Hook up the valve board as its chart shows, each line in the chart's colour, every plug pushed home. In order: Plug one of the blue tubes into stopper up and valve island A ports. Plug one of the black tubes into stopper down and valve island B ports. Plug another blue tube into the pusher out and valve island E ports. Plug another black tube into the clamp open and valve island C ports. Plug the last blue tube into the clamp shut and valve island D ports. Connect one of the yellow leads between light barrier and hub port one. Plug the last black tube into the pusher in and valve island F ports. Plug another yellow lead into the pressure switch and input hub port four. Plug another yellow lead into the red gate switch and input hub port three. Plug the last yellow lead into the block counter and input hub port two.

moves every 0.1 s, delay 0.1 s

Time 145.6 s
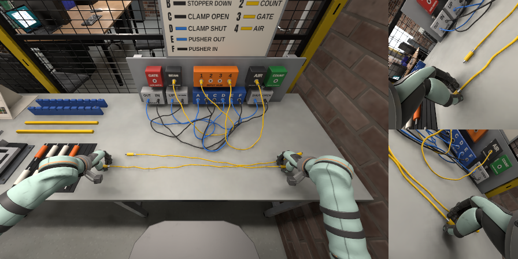C552 R587631305506600501498499600014t513526604i520553605m506552605e591615215 L413631307495600500500500400013t513473605i520445606m506448605e373583222 E500545

Rt500503500i500495500m500495500 Lt499500500i500508499m500501500
Rt500504500i500496500m500495500 Lt500500499i500509499
Rt500499500m500501500 Li500505500
Rt500506498i499498499m499497498 Lt501490498i499503499m499506498
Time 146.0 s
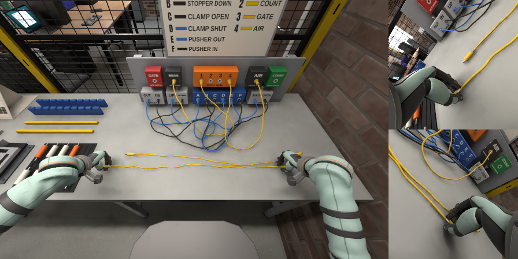C552 R587631306506600500498500600009t513527605i520548606m506549606e591615215 L413631307495600500500500400009t513473605i521452606m506449606e373583222 E500545

Rt501514495i498495497m499494496 Lt502482494i498504497m499509496
Rt502519493i498493497m499491496 Lt502477492i498507496m499511495
R500498499 L500499499i498509496
R499492500500499500500i499492497 L501492500500501500500
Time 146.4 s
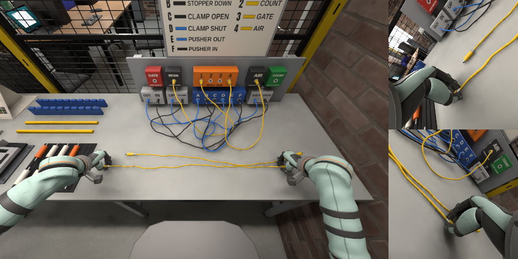C552 R587631305506600500498500600007t513529604i520548605m505549605e591615215 L413631307495600500500500400006t513470604i520452605m505450606e373583222 E500545

R498484502500496500500m499491496 L503484502500504500500
R495477505500492500500 L506477505500508500500
R492472509500489500500 L509471508500511500500
R490470512500486500500 L511469512500514500500
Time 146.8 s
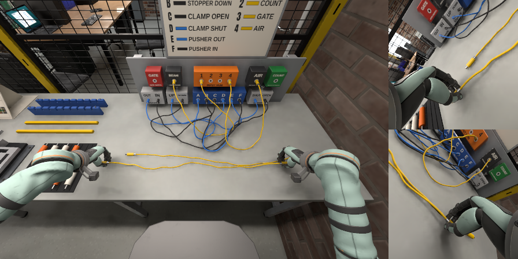C552 R585624307506600501489500599006t513529604i520547605m505549605e594614219 L415624308495600500492500400006t513470605i520452605m505450606e371579224 E500545

R489470514500484500500 L512470515500516500500
R489473515500483501500e516487532 L512473516500517500500
R490477514500484501500 L511476514500516500500
R494485508500491500500 L506485507500509500500
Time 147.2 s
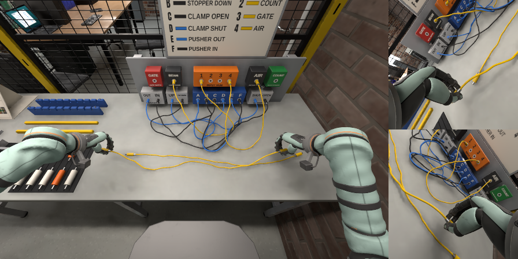C552 R580612314505600502466500594006t513529604i520547605m505549605e603609232 L420612315494600501468499405006t513470605i520452605m506450606e368570234 E500545

hold
L500498499501500499500
R500499498501500501500
hold
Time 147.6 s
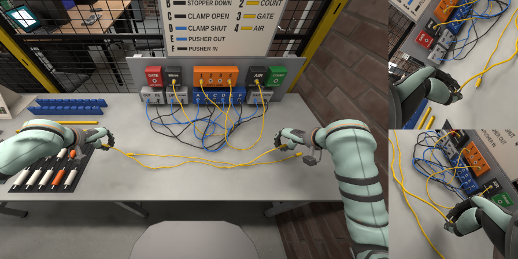C552 R579609315505600502461500592006t513529604i520547605m505549605e605606236 L421609316495600502463500407006t513470605i520452605m506450606e368568236 E500545

R500499500500500500500
L501499499
B501500500
B510500500
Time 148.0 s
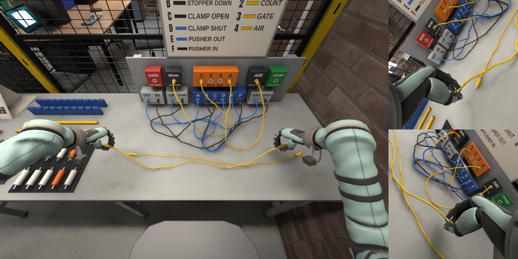C552 R579609315505600502461500592006t513529604i520547605m505549605e605606236 L421609316495600502463500407006t513470605i520452605m506450606e368568236 E500545

B524501500
B537502500
B541502499
B536501499
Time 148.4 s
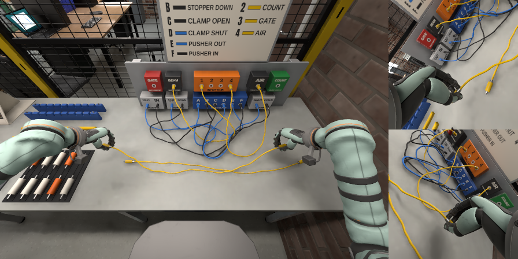C551 R579609316505600503461499592006t513529604i520547605m505549605e605607236 L421609317495600503463501407006t513470605i520452605m506450606e368568236 E500545

B523501500
hold
hold
hold
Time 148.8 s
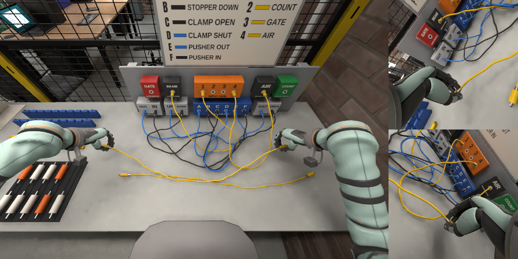C552 R579609313505600502461500592006t513529604i520547605m505549605e605606233 L421609315495600502463500407006t513470605i520452605m506450606e368567233 E500545

hold
hold
hold
hold
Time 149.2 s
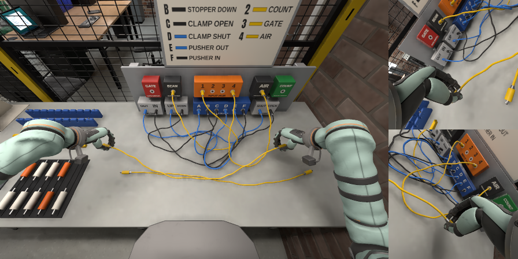C552 R579610315505600502461500592006t513529604i520547605m505549605e605606236 L421610316495600502463500407006t513470605i520452605m506450606e368568236 E500545

hold
hold
hold
hold
